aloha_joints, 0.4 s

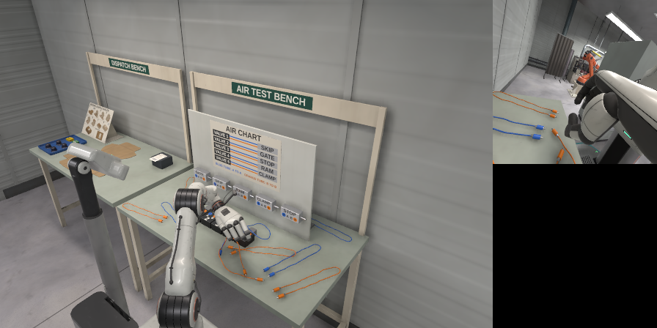R joints -36 42 82 -102 148 100, 546 111 1034, 4 -58 -82, -41 -75 51, 14, tips 24 42 155, 25 92 157, 9 62 105, -14 57 94, -30 55 85. Torso joints 547. Base. Camera -374 -674 2063, 68 57 -46, 64 -77 -2
[-0.621, 0.733, 1.438, -1.787, 2.586, 1.753, 0.10, 0.024, 0.042, 0.155, 0.025, 0.092, 0.157, 0.009, 0.062, 0.105, -0.014, 0.057, 0.094, -0.030, 0.055, 0.085, 0.547, 0.000, 0.000, 0.000]

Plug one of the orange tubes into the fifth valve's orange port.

[-0.543, 0.685, 1.513, -1.428, 2.330, 2.171, 0.10, 0.024, 0.042, 0.155, 0.025, 0.092, 0.157, 0.009, 0.062, 0.105, -0.014, 0.057, 0.094, -0.030, 0.056, 0.085, 0.547, 0.000, 0.000, 0.000]
